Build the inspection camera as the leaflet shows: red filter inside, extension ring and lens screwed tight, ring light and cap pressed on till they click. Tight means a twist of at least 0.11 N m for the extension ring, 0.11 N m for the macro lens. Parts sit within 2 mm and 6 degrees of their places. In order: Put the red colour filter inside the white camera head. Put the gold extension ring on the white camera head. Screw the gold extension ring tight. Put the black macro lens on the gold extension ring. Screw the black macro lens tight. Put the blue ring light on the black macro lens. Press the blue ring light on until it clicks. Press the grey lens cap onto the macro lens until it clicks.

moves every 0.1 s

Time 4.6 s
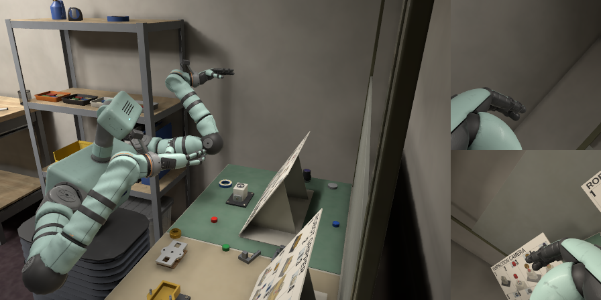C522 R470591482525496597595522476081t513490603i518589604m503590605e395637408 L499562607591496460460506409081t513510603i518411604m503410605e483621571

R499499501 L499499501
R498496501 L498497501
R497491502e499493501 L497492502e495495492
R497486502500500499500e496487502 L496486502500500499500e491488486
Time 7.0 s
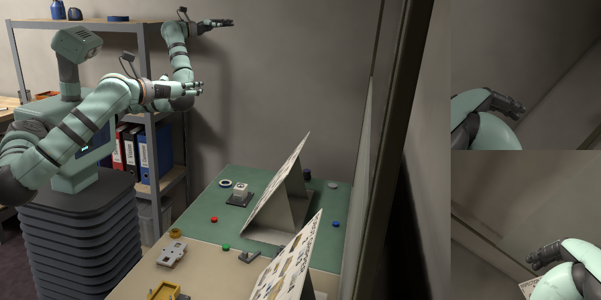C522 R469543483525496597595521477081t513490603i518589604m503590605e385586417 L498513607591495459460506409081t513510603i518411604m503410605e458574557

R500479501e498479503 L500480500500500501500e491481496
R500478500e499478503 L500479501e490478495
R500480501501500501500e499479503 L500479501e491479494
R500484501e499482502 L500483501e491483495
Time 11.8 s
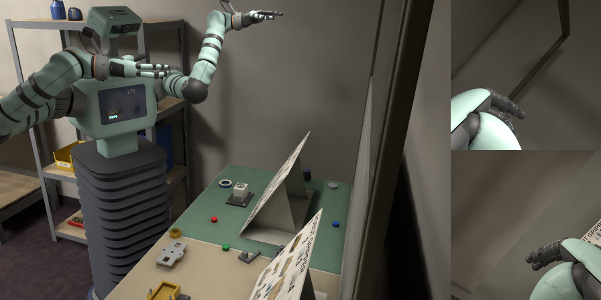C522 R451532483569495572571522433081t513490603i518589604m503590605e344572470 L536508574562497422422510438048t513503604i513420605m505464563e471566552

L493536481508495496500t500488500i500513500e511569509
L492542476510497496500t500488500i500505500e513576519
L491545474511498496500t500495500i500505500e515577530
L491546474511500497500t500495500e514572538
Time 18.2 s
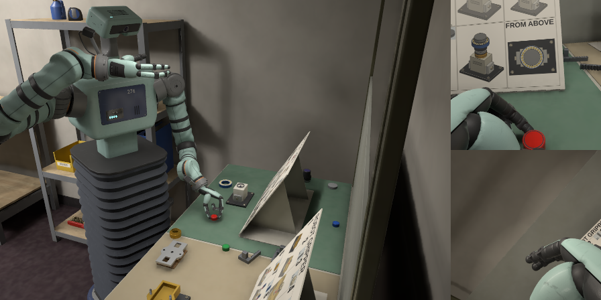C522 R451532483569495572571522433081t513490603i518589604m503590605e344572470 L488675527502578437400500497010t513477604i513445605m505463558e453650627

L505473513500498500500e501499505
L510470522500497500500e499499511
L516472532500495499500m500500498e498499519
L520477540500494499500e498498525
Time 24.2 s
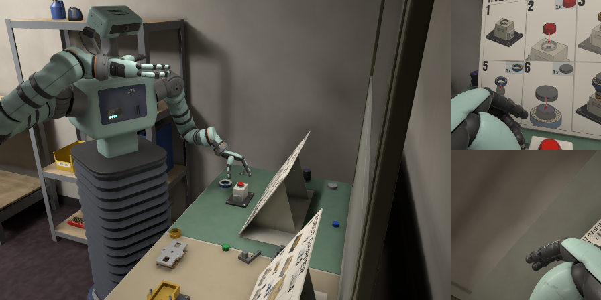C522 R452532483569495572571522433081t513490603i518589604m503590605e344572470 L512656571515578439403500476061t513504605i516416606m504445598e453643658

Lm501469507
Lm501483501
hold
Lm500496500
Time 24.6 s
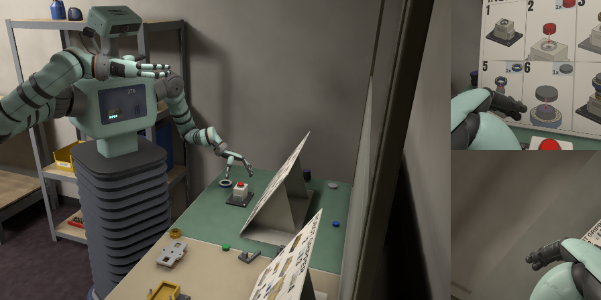C522 R452532483569495572571522433081t513490603i518589604m503590605e344572470 L512656571515578439403500476081t513511603i520411605m505411606e453643658

L499498500t500493502i500503501m500502500
L494495494501501500500t500491502i500508501m500509500e503503493
L486492485503503501500t500492501i500512501m500511500e503506484
L478493475505506501500i501510500m500511500e502510474
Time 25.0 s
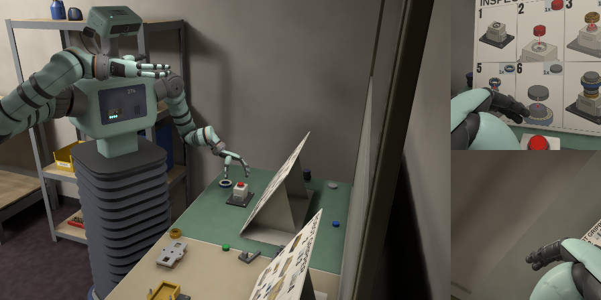C522 R452532483569495572571522433081t513490603i518589604m503590605e344572470 L508655566513580441402500479068t513502605i520422606m505420606e454644655

L472495467507508501500t500497499i501502499m500504499e501511466
L468498461510511501500t500497500i500502500m500503500e502511459
L466499458512514501500t500496500i500501500e502509455
L464501458513516501500i500502500m500503500e501507453
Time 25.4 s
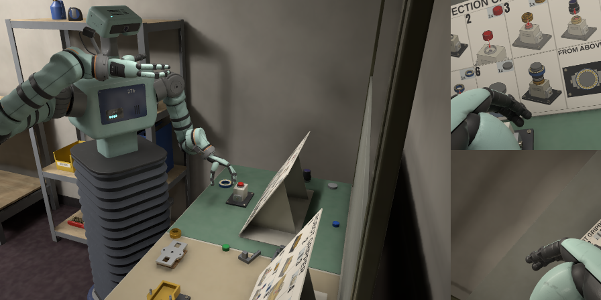C522 R452532483569495572571522433081t513490603i518589604m503590605e344572470 L493655549502588453400501497061t513498605i520425606m505424606e455649638

L464502458514517501500t500499500m500501500e502504452
L464503457515518500500t500498500m500501500e513498454
L465504457515519498500t500499500i500499500m500499500e523491455
L465506458514518497500e524487455
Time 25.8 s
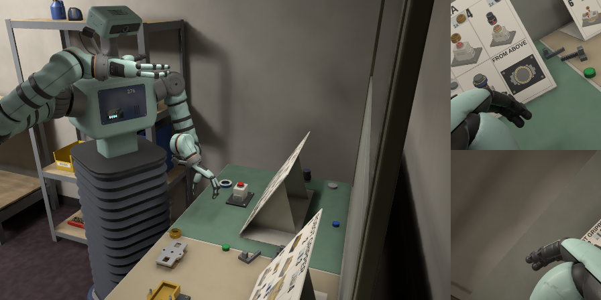C522 R451532483569495572571522433081t513490603i518589604m503590605e344572470 L477658530495597475403501524059t513497605i520425605m505425605e460648617

L465508459513517497500e513487454
L465509459512516497500e501488454
L465511460511515496500e495487456
L468513464508512496500e494486462
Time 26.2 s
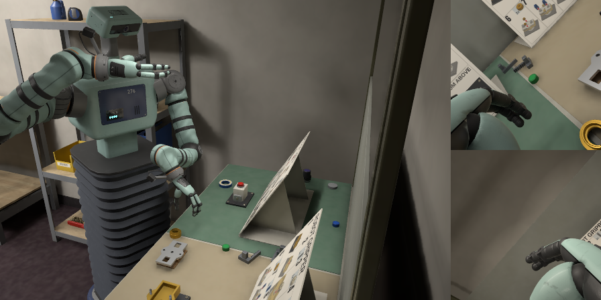C522 R451532483569495572571522433081t513490603i518589604m503590605e344572470 L462663512498600495411501546059t513497605i520425605m505425605e461642597

L473514470506509498500e495486469
L482515480504506499500e498490479
L490515489501504499500
L496510495
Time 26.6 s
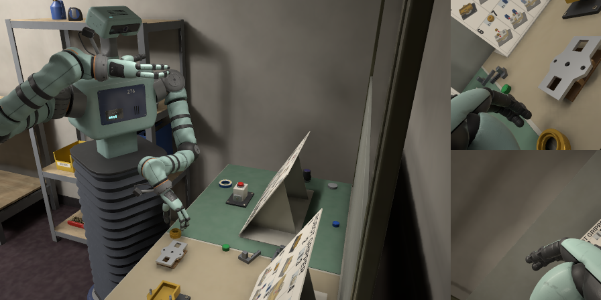C522 R451532482569495572571522433081t513490603i518589604m503590605e344572470 L455670504501600501415501553059t513497605i520425605m505425605e459638587

hold
L500499502500500501500
hold
hold
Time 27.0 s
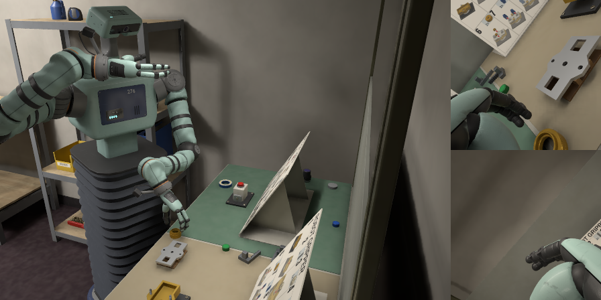C522 R451532483569495572571522433081t513490603i518589604m503590605e344572470 L455670504501600501415500553059t513497605i520425605m505425605e460638586

L500505500
L501510500t500495500i500502500m500503500
L501511501t500498500m500502500
L500510502t500498500i500501500
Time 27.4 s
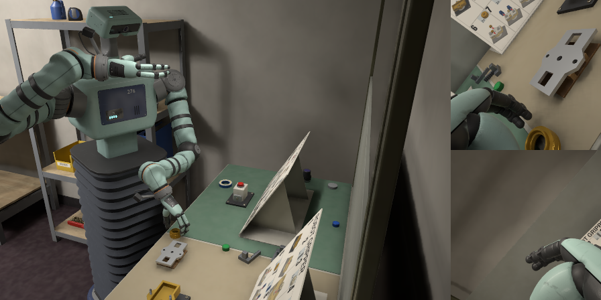C522 R451532483569495572571522433081t513490603i518589604m503590605e344572470 L455675503501600501415500553055t513494605i520426605m505426605e460638587

L500508502t500490500i500505500m500505499
L500505501t500499500i500501500m500501500
L500503501t500492500i500505500m500505500
L500501501t500499500i500502500m500502501
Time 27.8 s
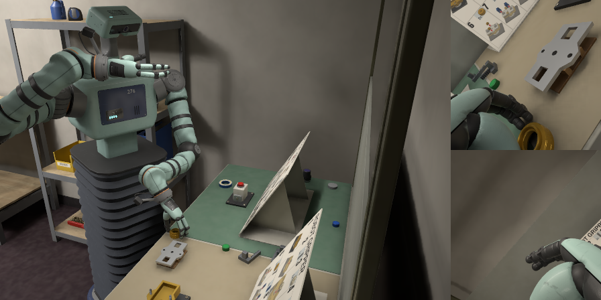C522 R451532483569495572571522433081t513490603i518589604m503590605e344572470 L455677503500600501415500553045t513488605i520430605m505430605e460638587

Lt500497500i500505500m500505500
Lt500497500i500505500m500505500
Lt500496500i500505500m500505500
L500499502i500505500m500505500
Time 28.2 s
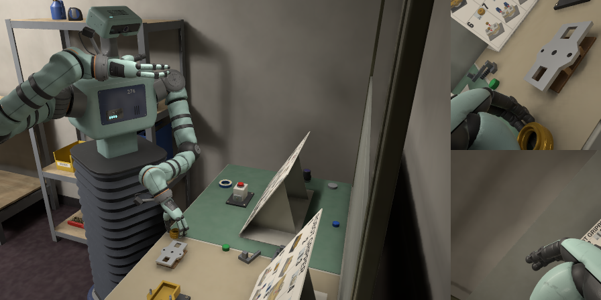C522 R451532483569495572571522433081t513490603i518589604m503590605e344572470 L455677503500600500415500553037t513485605i520436606m505436605e460638587

Lt500496499i500502499m500502499
Lt500489498i499505499m500505498
Lt501482495i499508498m500508497
L501496501t501481496m500509498
L502487503t501481495i499510498m500511497
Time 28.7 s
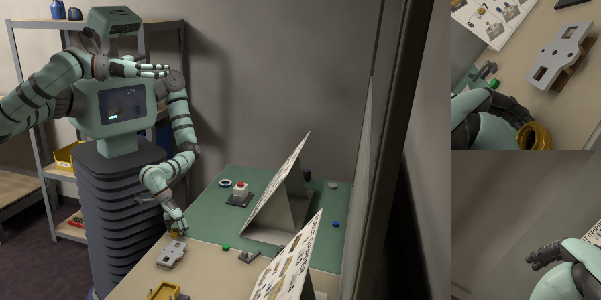C522 R451532483569495572571522433081t513490603i518589604m503590605e344572470 L455677504500600500415500553032t513482604i520438605m505437605e460638587

L504477506e503500502
L513471515t501483496i499509499e509502510
L522468524500501500500t501484496i499508499m500509498
L531471533500502500500t501486497i499507499
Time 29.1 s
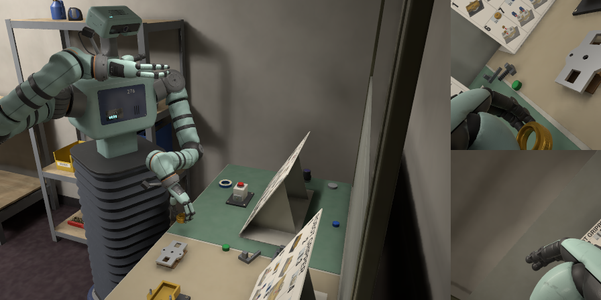C522 R451532482569495572571522433081t513490603i518589604m503590605e344572470 L462664511500600500416500554032t513483604i520438605m506437605e463639592

L536476538500502500500t501488498i499505499m500506499e521506533
L538482541500502500500t500491498i500504499m500505499e524503535
L539485541501502499500t500493499i500503500m500504499e524500538
L540487542501503500500t500494499e525497540
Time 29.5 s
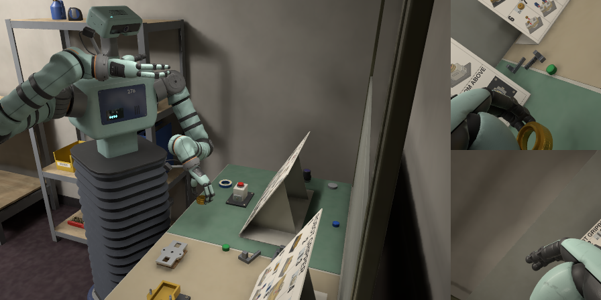C522 R451532483569495572571522433081t513490603i518589604m503590605e344572470 L479657528500600499418500557034t513483604i520438605m506437605e473641608

L540489542501503500500t500493499e526493543
L539491542501502500500e525489545
L540492543500502500500t500494499i499502499e524484548
L540494543500502500500t501495499m499503499e522481550
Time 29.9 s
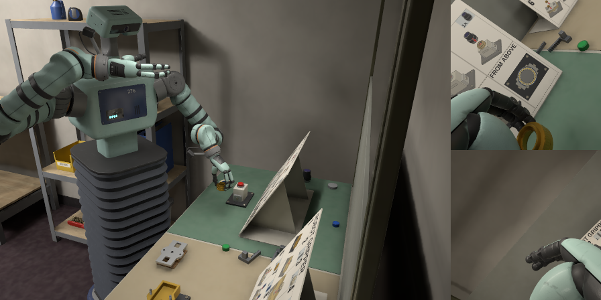C522 R452532483569495572571522433081t513490603i518589604m503590605e344572470 L496654547500600499421500561034t513484604i520438605m506437605e484636629

L539496542501502500500e518478549
L536497538500502500500t501492499i500503500m500504499
L532498534500501499500t500487497i500506499m500507498
L525499527t501480495i499509498m500510497
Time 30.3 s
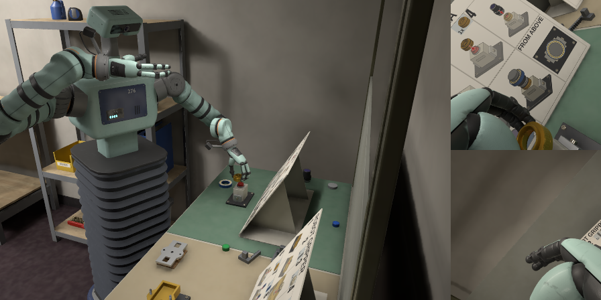C522 R452532483569495572571522433081t513490603i518589604m503590605e344572470 L512653563500600500422500563033t513483604i520438605m505437605e489627649

L518500520t501481495
L509500511t501483497i499508499
L502499503500501500500t501485497i500507499m500509498
Lt500486497m500508498
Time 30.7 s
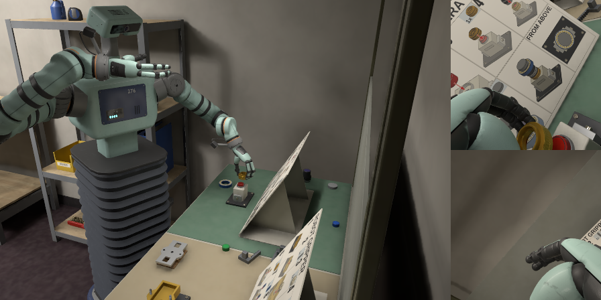C522 R452532483569495572571522433081t513490603i518589604m503590605e344572470 L515654566500600500423500563032t513483604i520438605m505437605e490624654

L499498501t500489498i499505499m500506499
L498498501t500493499i499503500m500504499
L497501500t500495499i499502500m500503499
L495504498t500496500i500501500
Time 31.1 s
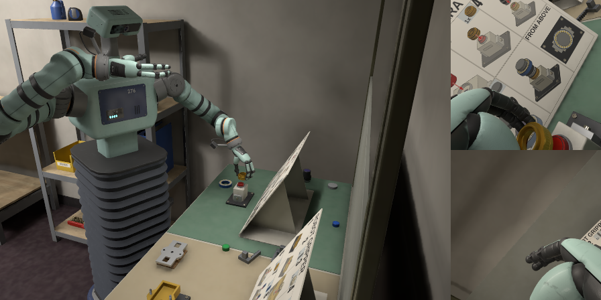C522 R452532483569495572571522433081t513490603i518589604m503590605e344572470 L515655566500600500423500563034t513484605i520438606m505437605e489624654

L494505498t500497500m500502500
L494505498t500496499m500503499
L495506499t500495499
L497505500m500503499
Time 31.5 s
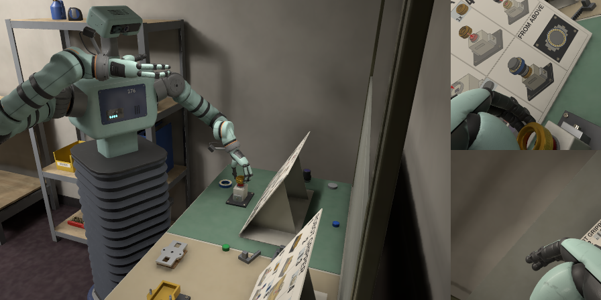C522 R452532483569495572571522433081t513490603i518589604m503590605e344572470 L513658565500600500422500563034t513484605i520438605m505437605e488626654

L498503500t501492499i500503499m500504499
L499502500t501487498i499505499m500506499
L499502501t501486497i499506499m500507498
L499503501
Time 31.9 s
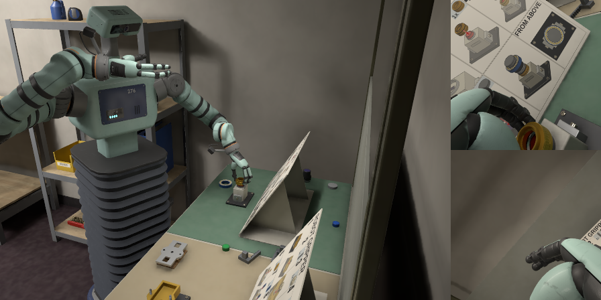C522 R452532483569495572571522433081t513490603i518589604m503590605e344572470 L512660565500600500422500563033t513483604i520438605m505437605e487627654

L499503500t501489498
L499503500t500491498i499505499m500506498
L500503501m500505499
L500502501t500492499i500504500
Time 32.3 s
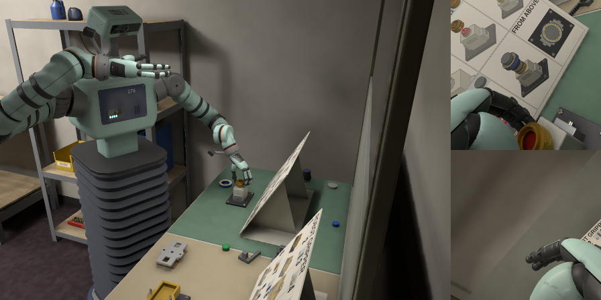C522 R452532483569495572571522433081t513490603i518589604m503590605e344572470 L513662565500600500423500563033t513484604i520438605m505437605e486627654

L499501501t500490499
Lt501489498i500504499m500506499
Lt500490498m500505499
Lt500493499i499503499m500504499
L499499501500501500500t500495499i499502500
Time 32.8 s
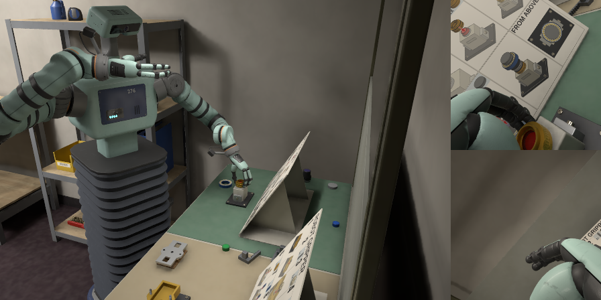C522 R452532483569495572571522433081t513490603i518589604m503590605e344572470 L513662565500600500423500563033t513483604i520438605m505437605e486627654

L500499501500508500500t500492499i499504500m500505499
L500499501500517500500t500490498i499505499m500506498
L499499501501533500500t500488498m500507499
L499500502501547501500t500489498m500506499
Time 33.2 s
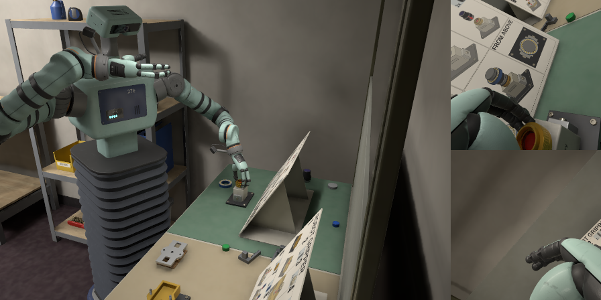C522 R452532483569495572571522433081t513490603i518589604m503590605e344572470 L512662565500600501452499587033t513483604i520438605m505437605e491620658

L500499502500551501500e525460507
L501499501499550501500
L501499501499549501500e516484487
L500499501499549500500
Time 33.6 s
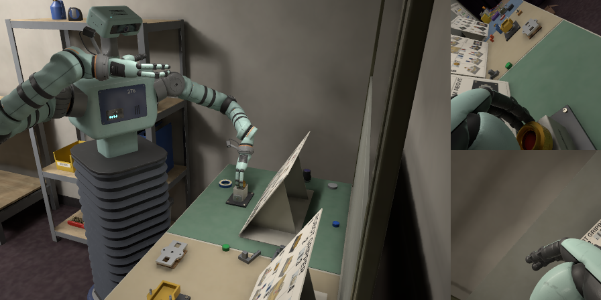C522 R452532483569495572571522433081t513490603i518589604m503590605e344572470 L513662565500600501524499597033t514483604i520438605m505437605e500607657

L500499500500549500500
L500499500500550501500
L499499500500550501500
L499499500500548500500t499491499i500504500m500505499
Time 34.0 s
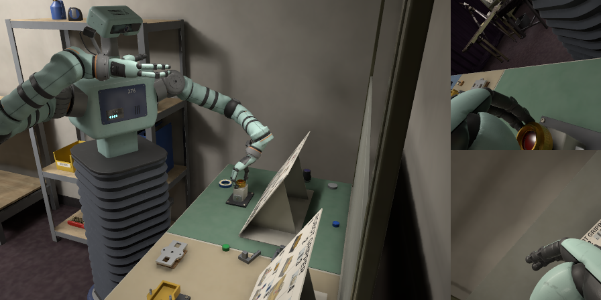C522 R452532483569495572571522433081t513490603i518589604m503590605e344572470 L513662566500600500583500555033t514483604i520438605m505438605e505607644

L499499499501540500500t500497500i500501500m500502500
L499498499501528500500t500501500i500499500m500499500
L499499500500508500500t500501500i500498500m500498500
L499499500500488500500t499501500i500498500m500497500
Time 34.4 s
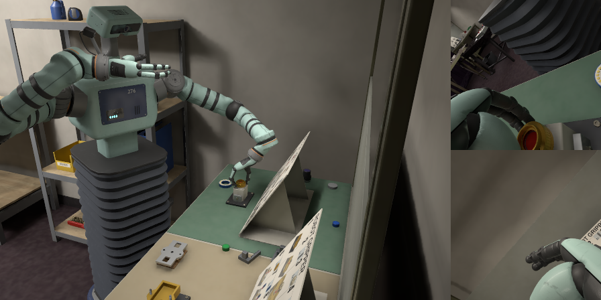C522 R452532483569495572571522433081t513490603i518589604m503590605e344572470 L513662565500600500595500531037t515486605i520437605m505436605e507607634

L499498501500470500500t499502500i500497500m500497500
L499499502500458500500t499505500i500494500m500495500e490504533
L499499501500454500500t499506500m500495500
L499498501500452500500i500496500m500496500
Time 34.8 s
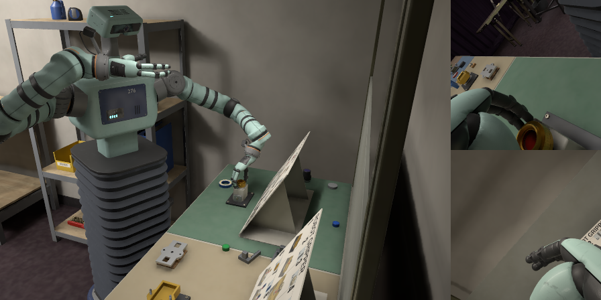C522 R452532483569495572571522433081t513490603i518589604m503590605e344572470 L513662565500600501559499580047t513491605i520431605m505431605e504608647

L499498501500452499500
L499498500499453499500e490497526
L498499500499453500500
L498499500499453500500e486514512
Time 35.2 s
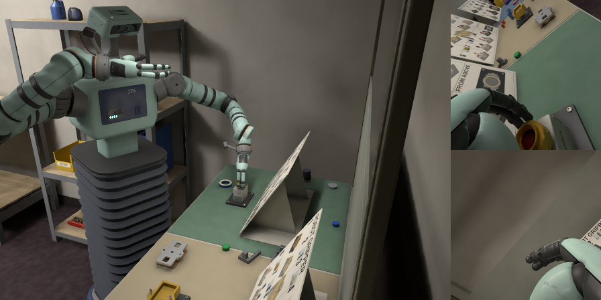C522 R452532483569495572571522433081t513490603i518589604m503590605e344572470 L513662566499600501492498600050t513492605i520430605m505430605e500606658

L499498500499453499500
L499498500499452499500
L499498500499452499500e478541486
L499498500500452499500
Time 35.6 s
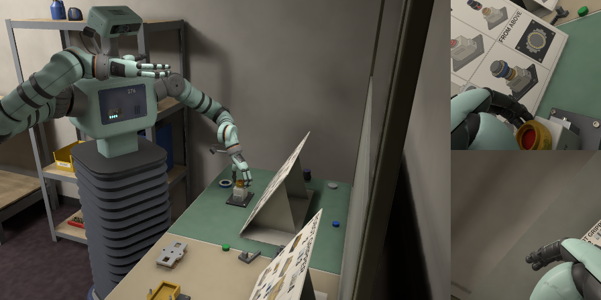C522 R452532483569495572571522433081t513490603i518589604m503590605e344572470 L513662566498600500429499570050t513492605i520430605m505430605e492619658

L500498500501452499500
L500498499501452498500t500497500i500503500m500503500
L499498499501454498500t500495500i500505500m500505500
L498498500501458499500i500505500m500505500
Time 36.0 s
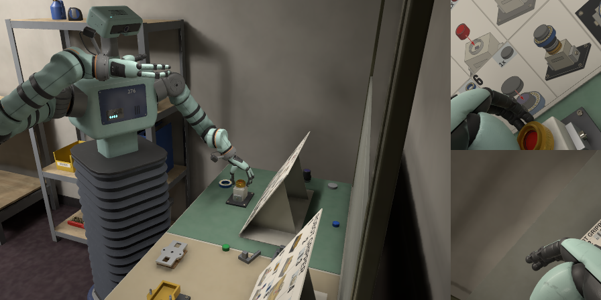C522 R452532483569495572571522433081t513490603i518589604m503590605e344572470 L513662565499600499400499508043t513489605i520433605m505433605e479638641

L498498501501474499500t500496500i500505500m500505500
Lt500496500i500504500m500505500
L499499501501498499500t499496500
Lt500497499i500502500m500502499
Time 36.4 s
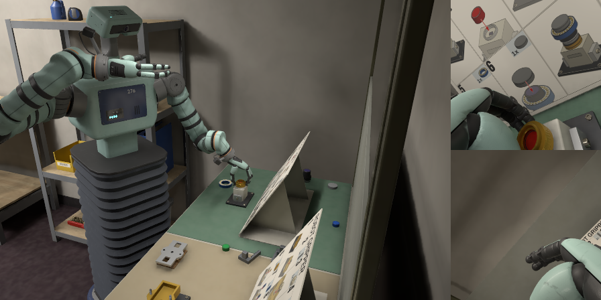C522 R452532483569495572571522433081t513490603i518589604m503590605e344572470 L513662565500600500400500492036t513485605i520436605m505436606e472643632

Lt501486497i499507499m500507498
L499499501500503500500t502475493i499513498m500512496
L499499501500519500500t502474492i498514497m500514496
L500498500500535500500i498515496m500514495
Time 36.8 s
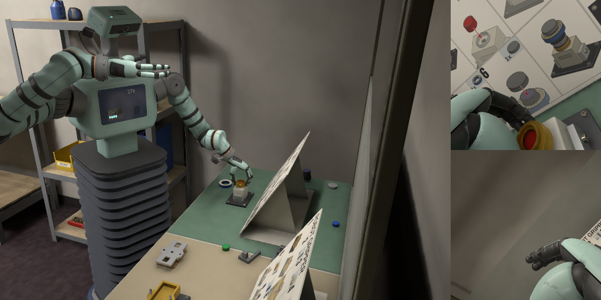C522 R451532483569495572571522433081t513490603i518589604m503590605e344572470 L513662565500600500401500511032t513482604i520437605m505438605e476641637

L500498501500544500500t502479494i498513497m500512496
L499499501500547501500t502484496i499510498m500510497
L499499501500548501500t501488498i500507499m500507499
L499498500499548501500t501492498i500506499m500506499
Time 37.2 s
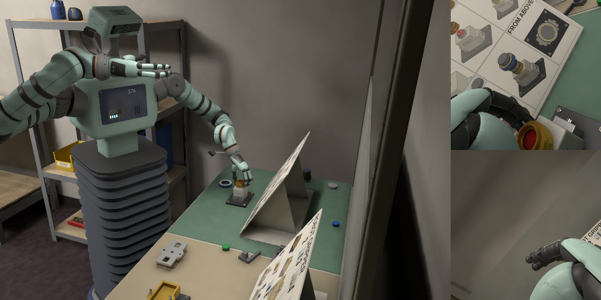C522 R452532483569495572571522433081t513490603i518589604m503590605e344572470 L513662565500600501432499573033t513484604i520438605m505438605e490623655

L498498501499548501500t500494499i500504499m500504499
L498499501499548501500t501495500i499503500
L499499501499547501500t501494500i499504500
L500498501499547501500t502489498i499506499m500507498e517477489
